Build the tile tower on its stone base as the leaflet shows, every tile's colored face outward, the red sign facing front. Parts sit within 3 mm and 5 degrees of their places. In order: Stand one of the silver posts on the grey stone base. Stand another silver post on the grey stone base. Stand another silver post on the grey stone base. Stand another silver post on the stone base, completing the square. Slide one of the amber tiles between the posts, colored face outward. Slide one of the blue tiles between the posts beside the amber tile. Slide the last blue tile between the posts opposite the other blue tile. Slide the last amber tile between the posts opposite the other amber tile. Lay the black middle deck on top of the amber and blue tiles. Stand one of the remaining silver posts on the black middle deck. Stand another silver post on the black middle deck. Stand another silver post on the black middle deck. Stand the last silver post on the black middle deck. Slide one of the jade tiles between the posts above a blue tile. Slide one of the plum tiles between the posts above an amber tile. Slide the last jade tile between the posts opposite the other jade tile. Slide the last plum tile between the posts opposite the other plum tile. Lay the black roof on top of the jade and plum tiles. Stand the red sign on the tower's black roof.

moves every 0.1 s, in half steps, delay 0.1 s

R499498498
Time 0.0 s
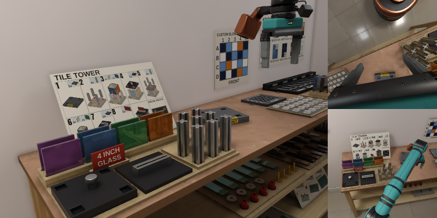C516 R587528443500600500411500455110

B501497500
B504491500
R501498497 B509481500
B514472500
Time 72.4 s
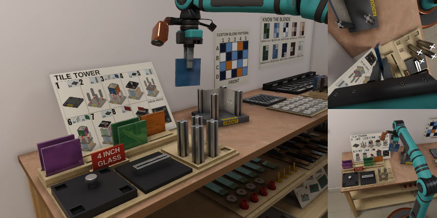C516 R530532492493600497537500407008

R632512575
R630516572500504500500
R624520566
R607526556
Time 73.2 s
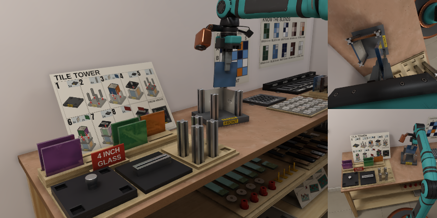C516 R564540511493600497535500406008

hold
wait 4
R501498497
R499498496
hold
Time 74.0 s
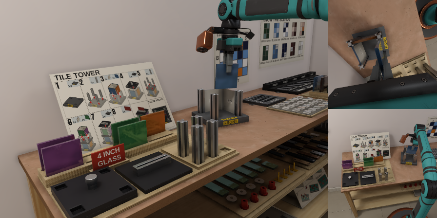C516 R565541512493600497535500406008

hold
hold
R503504498
R504512499
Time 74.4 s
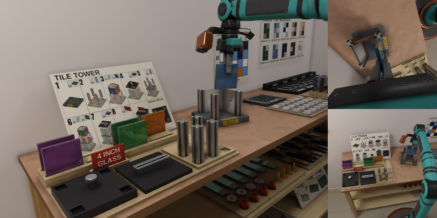C516 R564541512493600497535500406008

R507518500
R508520502
R508520502
R507520500502502499500
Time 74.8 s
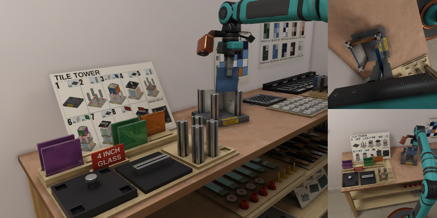C516 R565545512493600497535500406008

R502522499502502496500
R497524495504500492500
R492526496503500491500
R491528494503500491500
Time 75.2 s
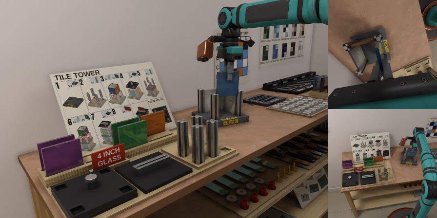C516 R565550512496600499534500406008

R495536496503500493500
R498546497
R501562497
R501574497
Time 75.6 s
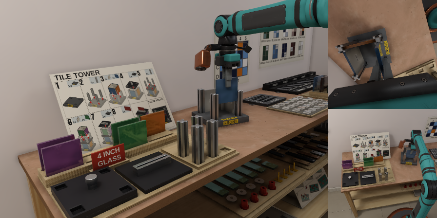C516 R564558512500600500534500406008

R502572499
R500560500
R501540497
R499528498
